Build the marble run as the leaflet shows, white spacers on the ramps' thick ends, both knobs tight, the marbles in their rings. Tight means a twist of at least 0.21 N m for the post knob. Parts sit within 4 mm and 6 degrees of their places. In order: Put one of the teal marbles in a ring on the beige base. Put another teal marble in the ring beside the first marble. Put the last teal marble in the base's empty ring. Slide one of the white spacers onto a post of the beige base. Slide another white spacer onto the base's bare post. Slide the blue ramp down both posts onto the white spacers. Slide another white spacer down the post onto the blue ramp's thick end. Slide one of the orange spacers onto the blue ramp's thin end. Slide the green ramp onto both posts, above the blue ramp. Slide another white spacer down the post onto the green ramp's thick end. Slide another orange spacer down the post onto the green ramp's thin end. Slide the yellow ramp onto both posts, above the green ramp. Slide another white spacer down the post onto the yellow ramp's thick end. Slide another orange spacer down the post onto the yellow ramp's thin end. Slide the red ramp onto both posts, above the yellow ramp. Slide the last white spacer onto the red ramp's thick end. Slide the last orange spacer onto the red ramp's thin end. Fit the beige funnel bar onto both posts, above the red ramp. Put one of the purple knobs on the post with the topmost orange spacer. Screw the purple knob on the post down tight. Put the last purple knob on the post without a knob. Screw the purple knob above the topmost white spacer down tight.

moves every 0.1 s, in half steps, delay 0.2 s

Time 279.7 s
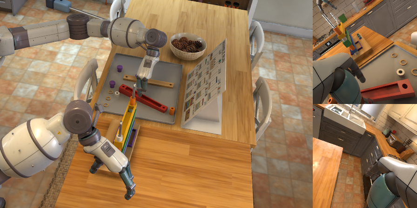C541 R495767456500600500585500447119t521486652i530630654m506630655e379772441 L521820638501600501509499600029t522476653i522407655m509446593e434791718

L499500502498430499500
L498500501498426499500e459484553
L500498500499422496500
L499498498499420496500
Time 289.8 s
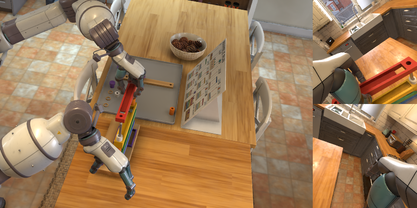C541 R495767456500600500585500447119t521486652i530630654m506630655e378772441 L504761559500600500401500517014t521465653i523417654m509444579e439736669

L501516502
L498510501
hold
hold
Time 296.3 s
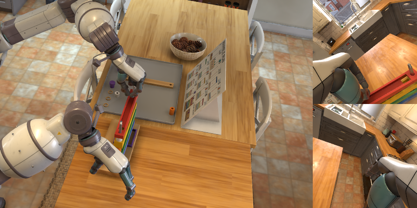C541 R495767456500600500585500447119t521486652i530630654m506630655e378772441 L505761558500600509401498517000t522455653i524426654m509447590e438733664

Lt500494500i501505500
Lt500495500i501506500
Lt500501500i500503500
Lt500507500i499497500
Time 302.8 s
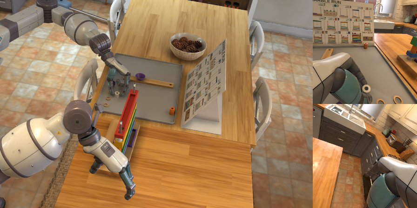C541 R495767456500600500585500447119t521486652i530630654m506630655e378772441 L492832643496582443400500508009t522463654i524422655m509446593e388797760

Lt500494498i501505498m500500498
Lt500491497i501507497m500501496
Lt500490497i501508497
Lt500492498i501506498m500500496
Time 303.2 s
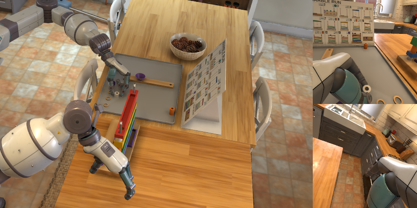C541 R495767456500600500585500447119t521486652i530630654m506630655e378772441 L492832643496582443400500508006t522462653i524424655m509446591e388797760

Lt499496499i500504499m500500496
Li500503499m500500496
Lm500499497
L500488500
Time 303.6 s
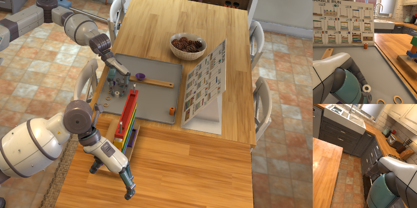C541 R495767456500600500585500447119t521486652i530630654m506630655e378772441 L492832643496582443400500508006t522461653i524423654m509447586e388797760

L500468500t500497499
L502444493
L505428480502498499500e522474490
L508418462500494500500
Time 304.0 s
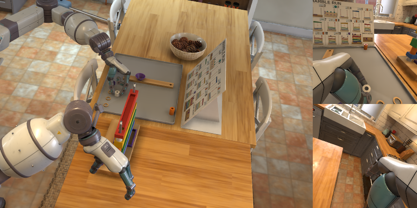C541 R495767456500600500585500447119t521486652i530630654m506630655e378772441 L492828643496582442400500507007t522462653i524423654m509445584e389796760

L511416445501490502500
L515418435501490502500t500496499m500500501
L516416433502490499500t500495499i500505499m499500500e565466457
L514418434502488499500t501494499i501506499m500500499e563460453
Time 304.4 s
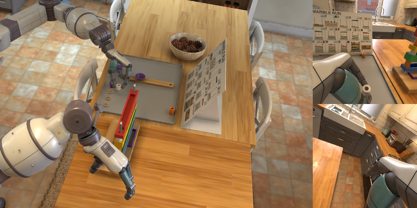C541 R495767456500600500585500447119t521486652i530630654m506630655e379772441 L494812635498582442400499503007t522462653i524423654m509445584e399790754

L514414432499488498500t501493499m500499497e562458449
L514416432499488498500t501492498i501507498m500500497e561456445
L514416432500488500500i501508498m500499497e560452441
L514416432500490500500m500499497e557448438
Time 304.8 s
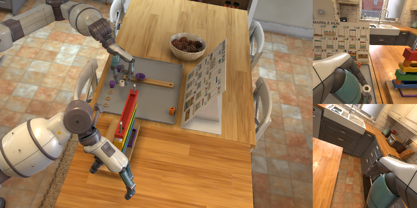C541 R495767456500600500585500447119t521486652i530630654m506630655e379772441 L497794621503582442400500495007t522461653i524423655m509445582e411782744

L514418432500490500500e552444435
L514416434501488498500
L514418432502488499500i501507498
L512420434500490500500i501508498
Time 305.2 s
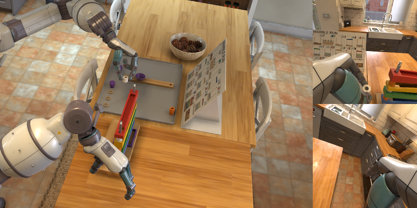C541 R495767456500600500585500447119t521486652i530630654m506630655e379772441 L501777607507582443401499487007t522461653i524423655m509444579e422771731

L512428440500490500500e533446434
L511440453499492498500e524454445
L507454465499494498500t500495499i501505499e516466460
L505476480499496498500m500501501e509480474
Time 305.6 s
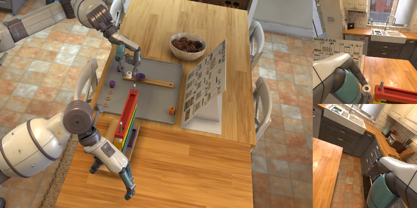C541 R495767456500600500585500447119t521486652i530630654m506630655e378771441 L504760593511582444402499479007t522461653i524424655m509444579e430760718

L502488491t500497499i500503499m500501503
Lm500501504
Lm500500504
hold
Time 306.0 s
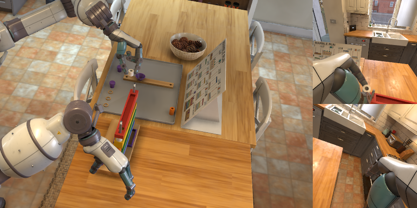C541 R495767456500600500585500447119t521486652i530630654m506630655e378772441 L504757590513582444403500478007t522462653i523423655m509445581e431757715

hold
hold
hold
L510504485
L521506471
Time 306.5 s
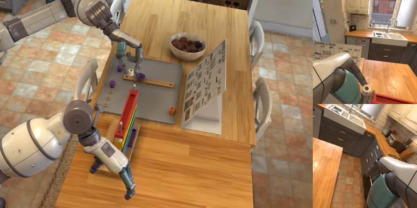C541 R495767456500600500585500447119t521486652i530630654m506630655e378772441 L504757590513582444403500478007t522462653i523423655m509445584e431758715

L524512462
L521514465
L512518478
L504518493
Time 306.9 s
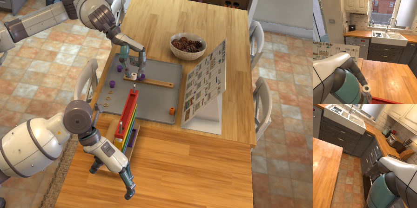C541 R495767456500600500585500447119t521486652i530630654m506630655e378772441 L508759584512582444402500478007t522462653i523423655m509445584e435758709

L500512500
hold
hold
hold
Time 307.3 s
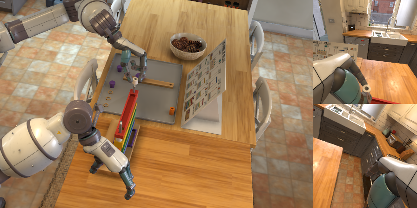C541 R495767456500600500585500447119t521486652i530630654m506630655e378772441 L509761583513582444403500478007t522462653i523423655m509445584e435759708

L500502500
L501504502
L501506502
L500504500
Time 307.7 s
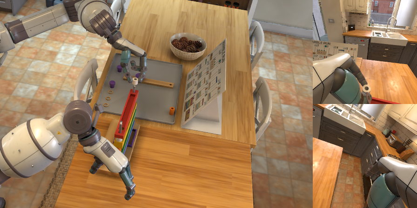C541 R495767456500600500585500447119t521486652i530630654m506630655e378772441 L509762583513582444403500478007t522462653i523423655m509445584e435760708

L500504500
L500504500
L500506500
L500504500
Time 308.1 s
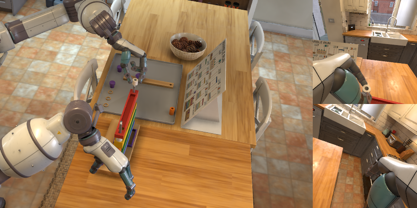C541 R495767456500600500585500447119t521486652i530630654m506630655e378772441 L509763583513582444403500478007t522462653i523423655m509445584e435760709

L500504500
L500504500
L500504500
hold
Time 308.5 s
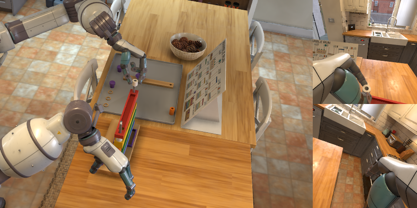C541 R495767456500600500585500447119t521486652i530630654m506630655e378772441 L509764583513582444403500478007t522462653i523423655m509445584e435761709

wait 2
L500508500e497494503
L500518500e497500505
L500530500
L500538500
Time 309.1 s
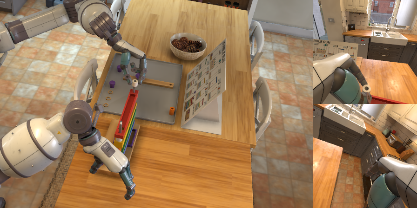C541 R495767456500600500585500447119t521486652i530630654m506630655e378772441 L509765583513582444403500478007t522462653i523423655m509445584e435760709

L500536500
L500530500
L500516500
hold
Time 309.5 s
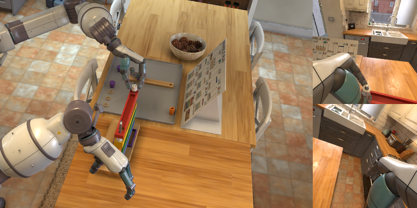C541 R495767456500600500585500447119t521486652i530630654m506630655e378772441 L509772583513582444403500478007t522462653i523423655m509445584e435765711

hold
hold
Lt500498500i500502500
Lt501500500i500501500
Lt500501500i500499500
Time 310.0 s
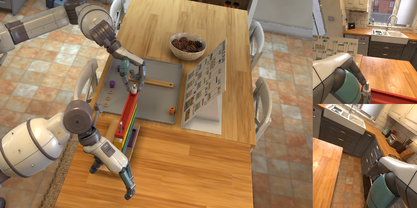C541 R495767456500600500585500447119t521486652i530630654m506630655e378772441 L509773583513582444403500478007t522462653i523423655m509445584e435765711

hold
Lt500501500i500499500
Lt500501500i500498500
Lt500504500i500496500
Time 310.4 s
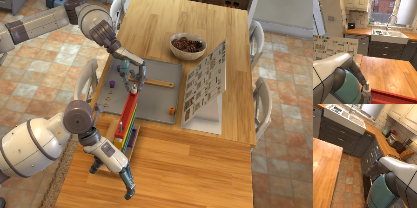C541 R495767456500600500585500447119t521486652i530630654m506630655e378772441 L509773583513582444403500478010t522463653i523422655m509445584e435765711

Lm500500502
Li499497500m500500503
hold
L498490507m500500503
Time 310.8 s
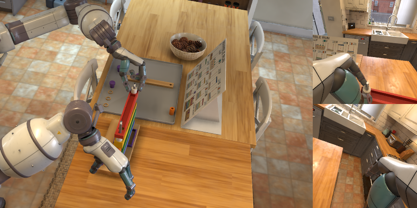C541 R495767456500600500585500447119t521486652i530630654m506630655e378772441 L509773583513582444403500478015t522467653i523418655m509445585e435765711

L495472520m500500503
L495458535500498500500t499500500
L499456546500494500500m500500503e480480524
L509482554500488500500e481488526
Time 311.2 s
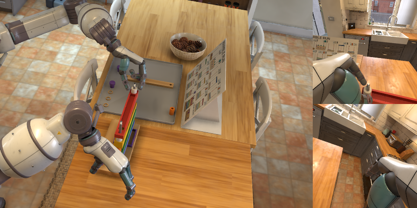C541 R495767456500600500585500447119t521486652i530630654m506630655e378772441 L509769585513582444403500478016t522467653i523417655m509445589e434763713

L527528559501476502500m500500502e485506527
L543566563501468502500m500500502e490518524
L549580561500466500500
L549578561502466499500
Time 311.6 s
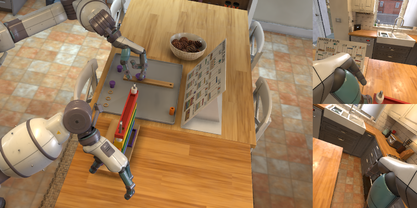C541 R495767456500600500585500447119t521486652i530630654m506630655e378772441 L512769597519582446406499466016t521467653i523417655m509445592e431764718

L548578559502464499500
L548578559502464499500e505528503
L548580559500464500500e505526503
L550580557500464500500e507524496
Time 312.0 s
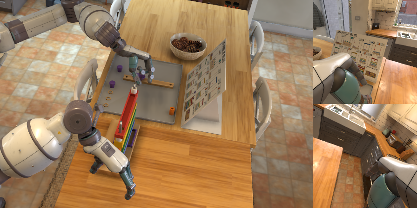C541 R495767456500600500585500447119t521486652i530630654m506630655e378772441 L523785610532582452417500444016t521467653i523417655m509445593e431770720

L550582552502464499500e512530490
L553584539502464499500e523532473
L559588516502464499500e534534453
L559588496502466499500e542532436
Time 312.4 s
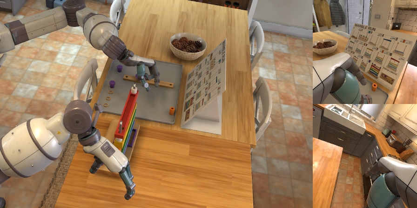C541 R495767456500600500585500447119t521486652i530630654m506630655e378772441 L533801622543582461434499425016t521467653i523417655m509445593e433776719

L556578486502468499500e542526428
L546568487502472499500e536530436
L535548490501480498500e527522449
L521530494500488500500
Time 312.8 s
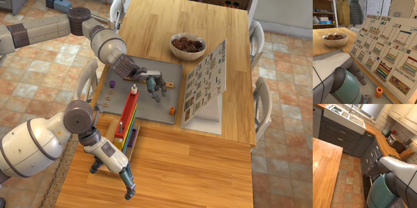C541 R495767456500600500585500447119t521486652i530630654m506630655e378771441 L545819622550582472453499412016t521467653i523417655m509445593e441782706

L509510495500494500500
hold
hold
hold
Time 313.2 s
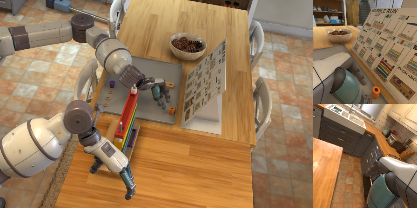C541 R495767456500600500585500447119t521486652i530630654m506630655e379772441 L549824621552582477460500409016t521467653i523417655m509445593e443784702

hold
L515510496
L528520490
L534528486
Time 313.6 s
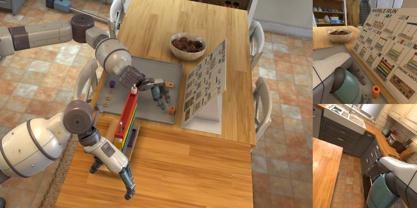C541 R495767456500600500585500447119t521486652i530630654m506630655e379772441 L550824621552582477460500409016t521467653i523417655m509445593e443785701

L530526487
L523524491e507506481
L513518494
L505510496
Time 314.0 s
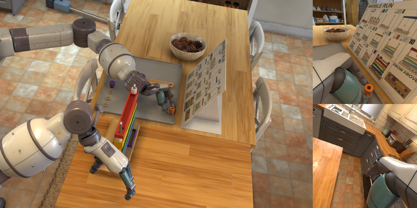C541 R495767456500600500585500447119t521486652i530630654m506630655e378772441 L556830619552582477460500409016t521467653i523417655m509445593e446787696

hold
hold
hold
Lt500497500i500504500
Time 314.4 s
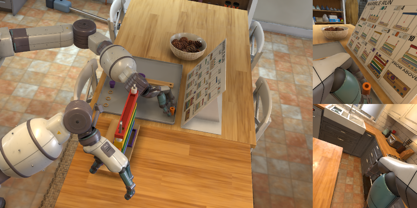C541 R495767456500600500585500447119t521486652i530630654m506630655e378772441 L557831618552582477460500409016t521467653i523417655m509445593e446788695

Lt501495500i501506500
Lt500495500i501506500
Lt500496500i501506500
Lt500496500i501506500
Lt500498499i500503499
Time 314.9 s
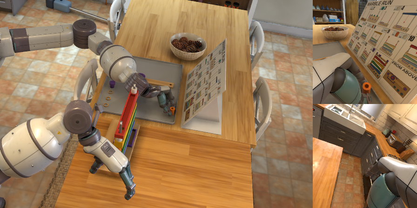C541 R495767456500600500585500447119t521486652i530630654m506630655e378772441 L557831618552582477460500409009t521463653i524422655m509445593e446788695

Lt501494498i501506497m500501497
Lt501492497i501507497m500501496
Lt501492498m500501496
Li501507498m500500496
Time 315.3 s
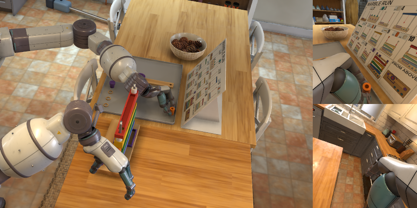C541 R495767456500600500585500447119t521486652i530630654m506630655e378772441 L557831618552582477460500409007t521462653i524424654m509446591e446788695

Lm500500496
Lm500500496
hold
L500486500m500500496
